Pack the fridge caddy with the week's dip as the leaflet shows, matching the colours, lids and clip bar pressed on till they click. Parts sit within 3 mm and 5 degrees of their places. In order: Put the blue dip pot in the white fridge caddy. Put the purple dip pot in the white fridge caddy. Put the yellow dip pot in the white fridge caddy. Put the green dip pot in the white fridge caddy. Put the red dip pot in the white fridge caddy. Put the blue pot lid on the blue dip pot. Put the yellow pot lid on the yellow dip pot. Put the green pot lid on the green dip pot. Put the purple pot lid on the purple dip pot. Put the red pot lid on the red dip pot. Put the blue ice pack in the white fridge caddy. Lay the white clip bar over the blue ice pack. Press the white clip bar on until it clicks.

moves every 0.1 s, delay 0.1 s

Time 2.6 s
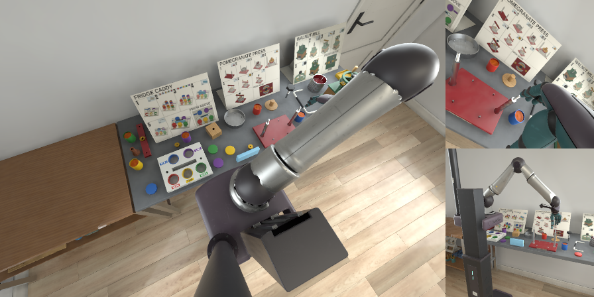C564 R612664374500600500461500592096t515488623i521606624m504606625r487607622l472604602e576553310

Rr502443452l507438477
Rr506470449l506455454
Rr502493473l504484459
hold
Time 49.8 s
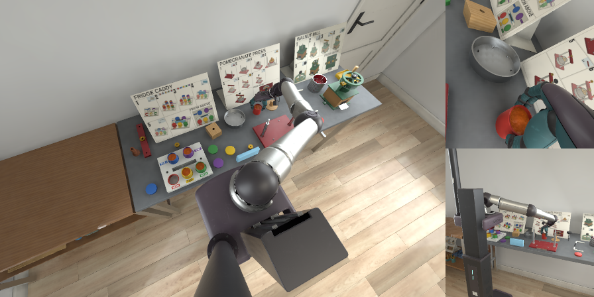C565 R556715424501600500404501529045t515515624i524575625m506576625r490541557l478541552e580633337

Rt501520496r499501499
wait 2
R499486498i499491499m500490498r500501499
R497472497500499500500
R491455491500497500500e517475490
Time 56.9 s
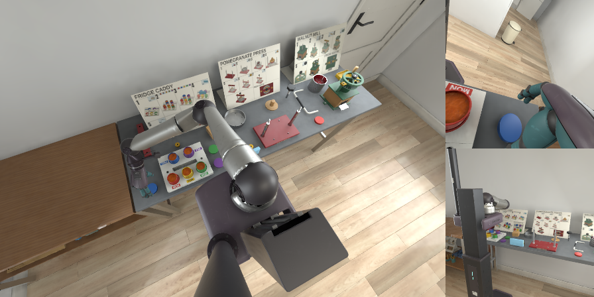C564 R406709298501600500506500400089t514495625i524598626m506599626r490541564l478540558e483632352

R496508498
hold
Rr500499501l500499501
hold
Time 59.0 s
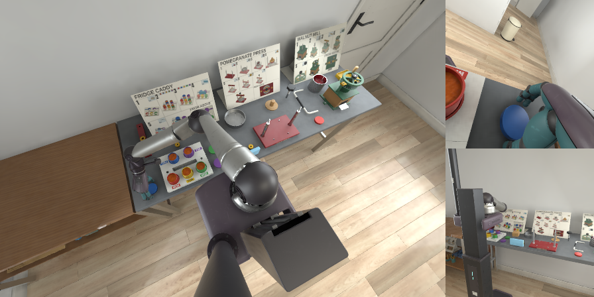C564 R403722296500600500505500400071t515504625i524591626m506590625r490540566l478539559e478640346

R502500500
R502501500500499500500m500502500r500500501
R501502500
R501503499
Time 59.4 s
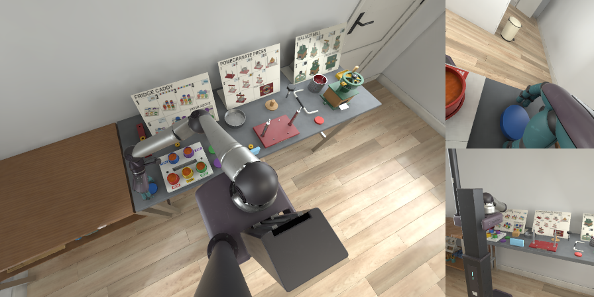C564 R403722297500600500506500400071t515504625i524590626m506590626r490540566l479539559e478640346

R501499499
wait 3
Rm500501500
hold
Rm500499500
Rt500504500i500497500m500495500
R501499500501501501500
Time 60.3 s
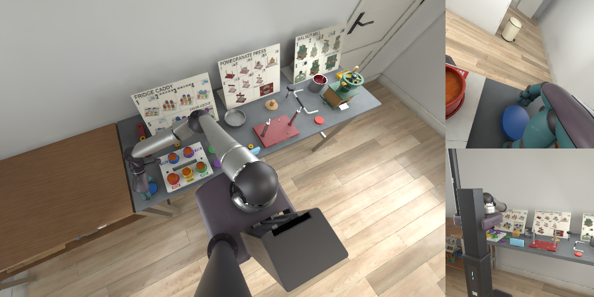C564 R403722296500600500506500400071t515503625i524590626m506590625r490540566l479539559e477640346

Ri500497500m500495500
Rt500503500i500497500m500495500
Rt500503500i500497500m500495500
Rt500503500i500496500m500495500
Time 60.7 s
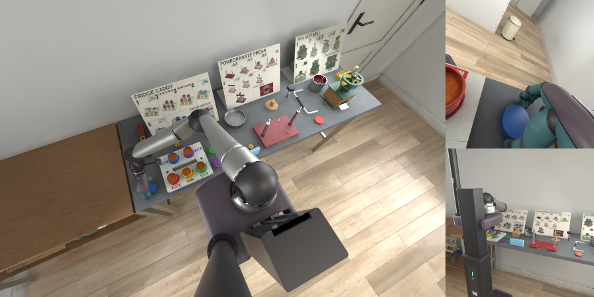C564 R403722297500600501505501400063t515507625i524586626m506584625r490540566l479539559e478639346

Rt500503500i500496500m500495500
R501499499t500504500i500496500m500495500
Rt500499500i500496500m500501500
Ri500495500m500501500
Ri500494500
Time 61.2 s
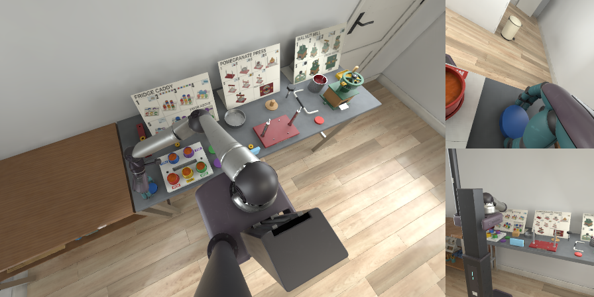C564 R403722296500600501505501400056t515509625i524580626m506580626r490540566l479539559e478639346

Rt500505500i500498500m500497500
Rt501515499i499496499m500493499r500500497l500501498
R501499500t501524497i499492498m500490497l500500497
R501492500t501524497i499489498m500490497r500500497l501500497
R502482500t501525496i499486498m500487497r500500497l501500497
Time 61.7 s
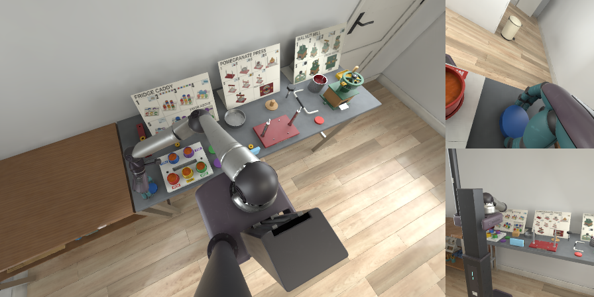C564 R403722296500600501505501400053t515510625i524578626m506579625r490540565l479539558e478639346

R504467504500501500500r500500497
R508456509500502500500r500500497l500500498e513477515
R514452519500504500500r500500497l500500498e523475520
R520456529499507500500e533477523
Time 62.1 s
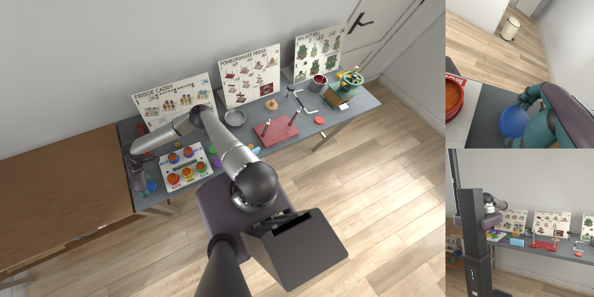C564 R404713298499600501504501400052t515511624i524577625m506578625r490540561l479539555e480634350

R526466539499509500500t502525496r500501498l500501498e540482523
R530478546499511499500e545488521
R533488549500512499500e548493518
R534495550500513499500r499501498l500501499
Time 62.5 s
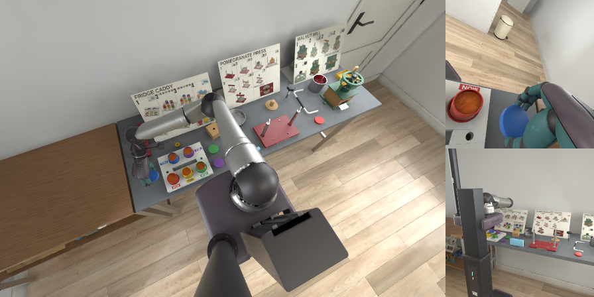C564 R411700310499600500494500400052t515511624i524577625m506578625r491541558l479540552e493627357

R534499550500513500500
R533502550500513500500
R529504543500511500500r500502499l500501500e539502505
R522506533500508500500
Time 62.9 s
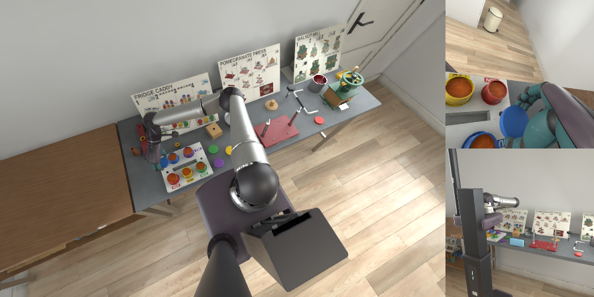C565 R423700327500600500479500402052t515511624i524577625m506578625r490541556l478541551e510625362

R514506520500505499500
R507503510
hold
hold
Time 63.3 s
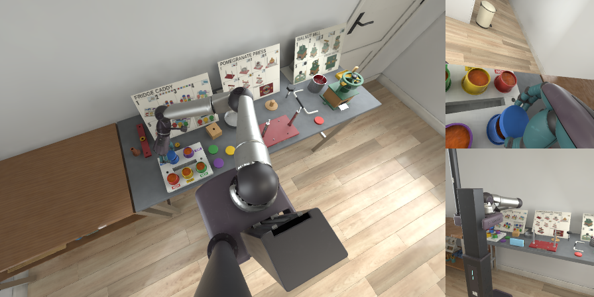C565 R429702336500600500471500404052t515511624i524577625m506578625r490543556l478542551e518627362

hold
R502505499501500501500t503530494i498485497m500486496
R502509500t504544487i497478494m500479493
R503513500t505546486i497476494m499478493
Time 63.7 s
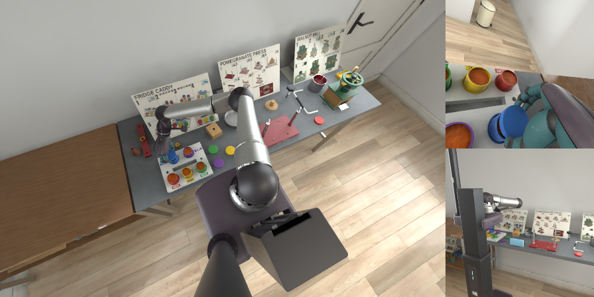C565 R429703336500600500471500404051t516511624i524578625m506578625r490543556l478542551e518627362

R502512500t504547485i497475494m499476492
R501512499
R500510499
R501510500
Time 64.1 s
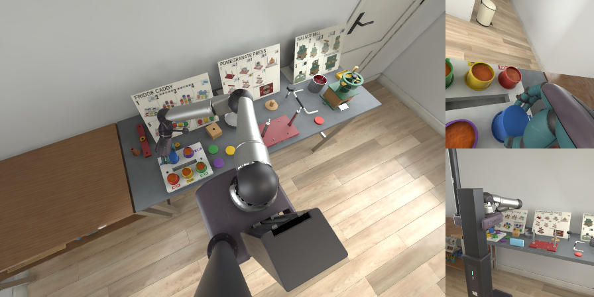C565 R429707337500600500471500404050t516512625i524577625m505577625r490543556l478542551e518629362

R501509500
R501509499
R501510499
R501511499
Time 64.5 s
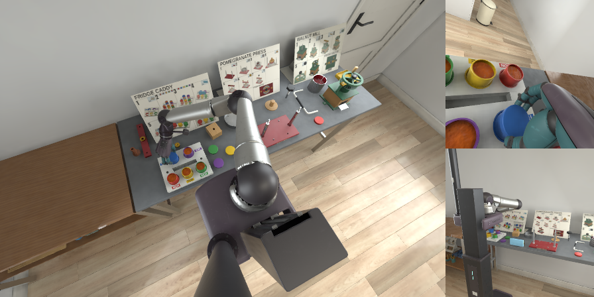C564 R429710337500600501471500404050t516512625i524577625m505577625r490543556l478542551e517630362

R501512500
hold
hold
hold
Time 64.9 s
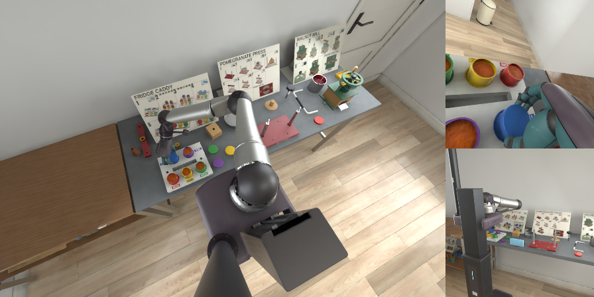C564 R428710337499600500471500404050t516512624i524577625m505577624r490543556l478542551e516631362

Rt502537491i498481496m501483495
R502507500t500513499i499494499m500494499
R502505500t500499500i500501500m500501500e502506499
R503500500t500497500i500503500m500503500
R506487500500501500500t500496499i500505500m500504500
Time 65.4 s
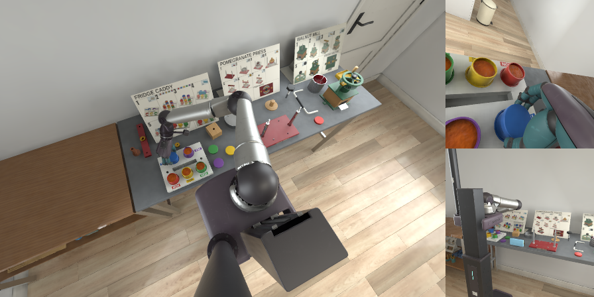C564 R429711337500600500471500404054t516509624i525579625m505579624r490543556l478542551e517631362

R513473501500503500500t500486499i499517500m500517501r500498504l501498502
R531470505500506500500t500484499i499519500m501521500l500499503
R549477509500510500500t500490500i499513500m501513500r500498506l500498505e558485500
R562487512500513500500i500504500r500500504l500500504e572491494
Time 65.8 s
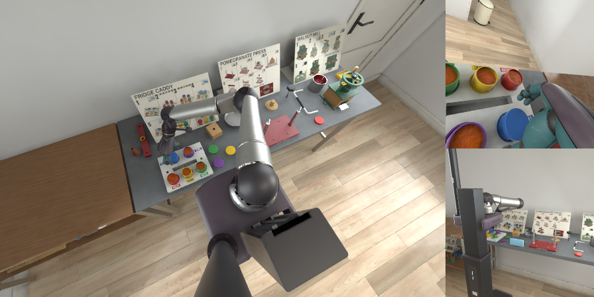C564 R435703338500600501467501406087t516495624i524597625m505597625r490541559l478540554e523627362

R566492513500515500500t499501501r500500504l500500502
R566495512499517500500i500499500l500500502
R566497512499518500500r500500502e576490475
R566499512499519500500t500501500r500500502e573492469
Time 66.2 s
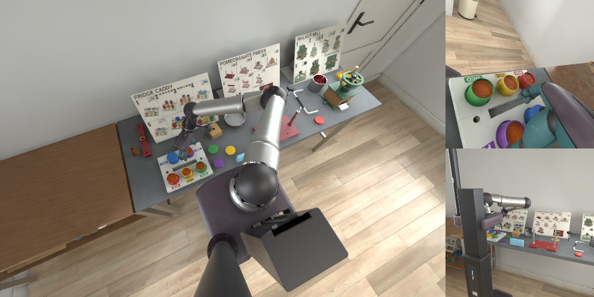C565 R457701342499600500450500413089t515494624i524598625m506598625r490541564l478540557e548623359

R566500513500520500500l501500501e570492463
R566502512500521500500r500499501e567492457
R565503512500522500500l501500501e563493452
R564506511500523500500l500499501e557493449
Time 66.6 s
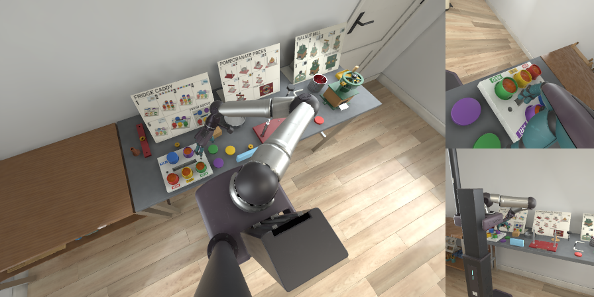C565 R480701347499600500430500428088t515495624i524598625m506598625r490540566l479540559e573620346

R562509512500523500500e550495448
R560515511500522499500e542500449
R555520510500521499500
R542525507500516499500
